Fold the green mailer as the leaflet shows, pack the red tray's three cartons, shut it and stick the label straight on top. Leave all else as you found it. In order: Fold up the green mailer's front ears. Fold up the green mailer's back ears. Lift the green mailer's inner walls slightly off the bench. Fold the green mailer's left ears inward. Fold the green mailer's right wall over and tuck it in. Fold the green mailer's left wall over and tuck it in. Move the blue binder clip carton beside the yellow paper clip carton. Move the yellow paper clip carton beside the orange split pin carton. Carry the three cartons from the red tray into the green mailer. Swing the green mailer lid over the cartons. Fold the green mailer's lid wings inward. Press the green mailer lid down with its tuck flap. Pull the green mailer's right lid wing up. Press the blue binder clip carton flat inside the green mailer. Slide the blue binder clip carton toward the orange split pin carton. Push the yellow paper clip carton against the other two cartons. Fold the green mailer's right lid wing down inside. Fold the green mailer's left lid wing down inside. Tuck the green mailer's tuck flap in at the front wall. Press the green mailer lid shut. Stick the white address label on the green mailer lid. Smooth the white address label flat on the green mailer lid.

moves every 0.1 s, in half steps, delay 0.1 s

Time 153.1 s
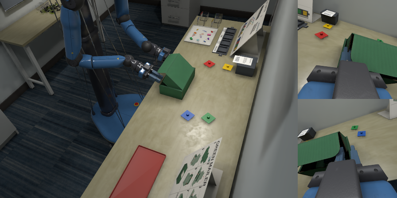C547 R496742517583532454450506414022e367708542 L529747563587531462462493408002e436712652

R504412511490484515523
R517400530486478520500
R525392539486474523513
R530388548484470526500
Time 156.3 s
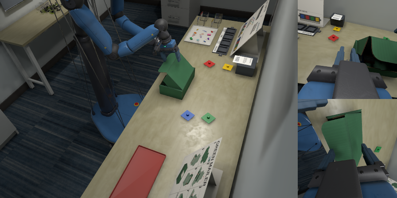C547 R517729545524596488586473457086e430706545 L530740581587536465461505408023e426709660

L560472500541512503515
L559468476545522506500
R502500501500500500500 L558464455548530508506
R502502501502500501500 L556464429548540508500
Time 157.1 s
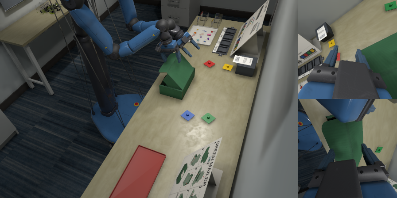C547 R517730544522597489587476457086e432706545 L555729558563566459423548459057e454712631

R497516503 L526540410536564507500
R495520503502500501500 L524560421535564505500
R495520503 L522578433533562507500
R496522502502500501500 L516588456527552505500
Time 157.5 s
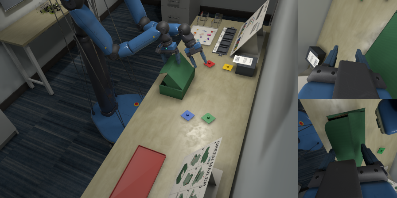C547 R517734545521597490587477456083e431706545 L561740538538581455413548514057e474704615

R497522500500500503500 L505590478520538504500
R496520502500500503500 L490574497512522502500
R493522502502500501490 L478544511
R497526500500500500500 L479522513
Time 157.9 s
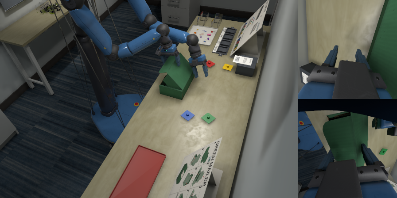C547 R516738545520597490587478456085e430706545 L561757534525588458419542540057e485697607

R504528498497500495490
R509530495496500492500
R511532493498500493500 L501506498502500501500
R507540495500500497490
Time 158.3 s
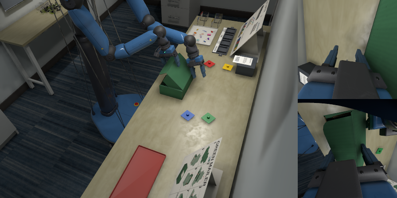C547 R517740545530594485584466458082e425708545 L559758535525587458419543540057e482699609

R508544494500500500490
R507540495503500505490
R503536497507500511490
R501540498505500509490
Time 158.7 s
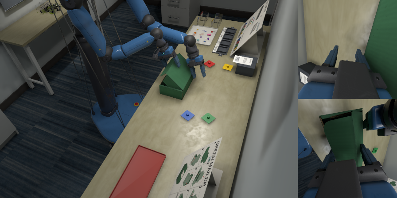C547 R518742544539590481581456460078e420710545 L559757535526587458419543540056e482699609

R498546499503500505490
R497550500502500501500
R497550500502500501500
R490548502512500526500
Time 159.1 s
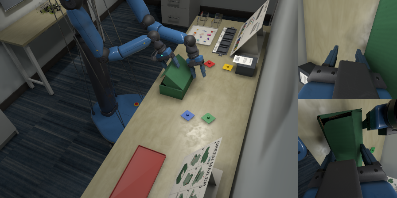C547 R518744544547585477576447462078e414711545 L559757535526587458419543540056e482699609

R482548506528500557500
R481552507535500568490
R484560507533500564490
R489562504528500554490 L499514502503500505503
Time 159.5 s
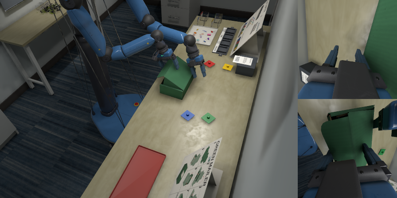C547 R515746546527595487586470458094e423709545 L560756534527586458420545540055e483698608

R486572504524502549490 L495516503503500505500
R485580506523502548490
R508504496502500501490 L507508498500500503500
hold
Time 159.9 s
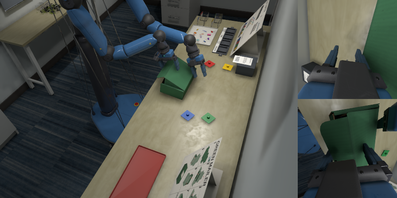C547 R514748546529595486585468458094e424708545 L559756534527586457420545540057e483698608

R524506494509502520490
R501518498508500522490
R494516501507500516490
R494518501506500515490
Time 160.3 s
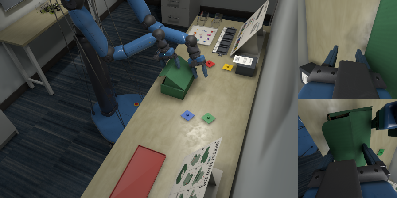C547 R516744546530594486584466458090e422709545 L561757534527587458420544540058e483698608

R496520499506500515490
R496522499507500516490
R496522499507500516506
hold
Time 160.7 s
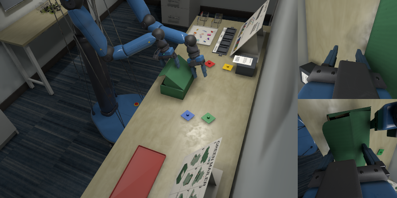C547 R516744546531594486584466458088e422709545 L560757534526587458420544540058e483698608

hold
hold
hold
R496506499509500518500
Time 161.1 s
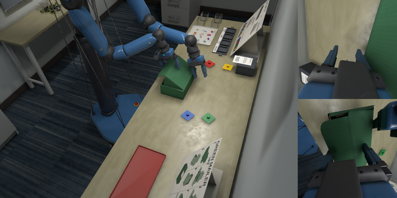C547 R516745546528595487585469458094e422709545 L560757534526587458420544540058e483698608

R488502498511500527500
R486500498514500533500
R483504499515500536500
R482510500516500537500
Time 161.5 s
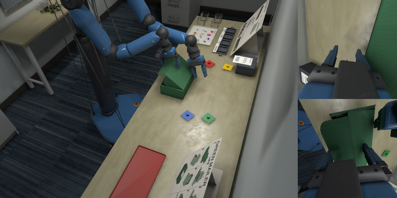C547 R516741546517598492588482457094e430706545 L561757534526587458420544540058e483698608

R479516503516500537500
R478520505516500537500
R478524505515500536500
hold
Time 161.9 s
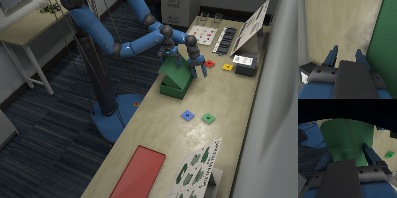C547 R516739546510599496589490457094e434705544 L560757534526587458420544540058e483698608

R478532505511500530500
hold
hold
R482524503506500521500
R485518503503502513500
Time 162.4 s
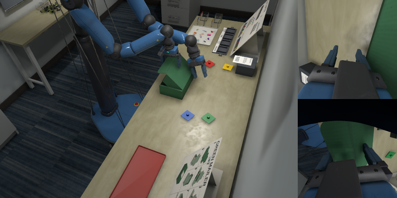C547 R515739546509599496589490457094e434704544 L560757534526587458420544540058e483698608

R489510501501502508500
R493504499501502506500
R496500499500502503500
R498498499500502503500
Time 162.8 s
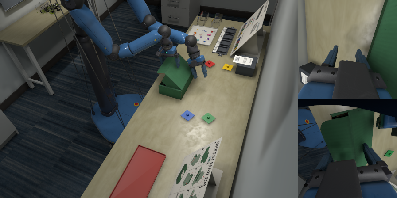C547 R514740546513599493589485456094e431706545 L561757534526587458420544540058e483698608

R500498500500500503500
R500498500
hold
hold
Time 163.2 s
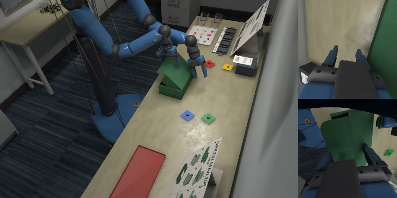C547 R514739546512599493589486456094e431706545 L561757534526587458420544540058e483698608

L514472517500494500500
L526442535497486503491
L511430546494466508500
L489430554493448512484
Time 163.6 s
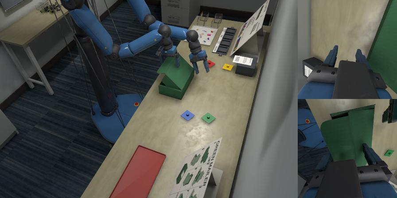C547 R514739546512599493589486456094e431706545 L564747540529587460414542528058e482700611

L476430560490440515500
L468432567489436517476
L460438573489436517500
L453444575490436515492
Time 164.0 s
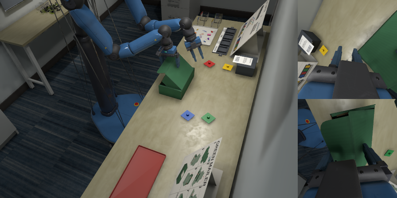C547 R514739546512599493589486456094e431706545 L558733553536587467407533487034e476704616

L446454575490436515500
L439464574489436517494
L433480569489436519500
L426494561490436518500
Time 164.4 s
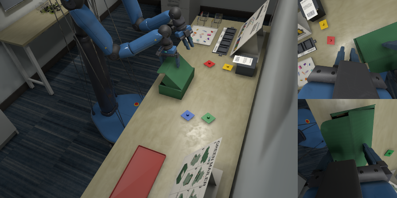C547 R514739546512599493589486456094e431706545 L543724571538590479424517437020e464709625

L421512549490436518500
L417528535490436518500
L418542518492438516500
L425546506493446515500
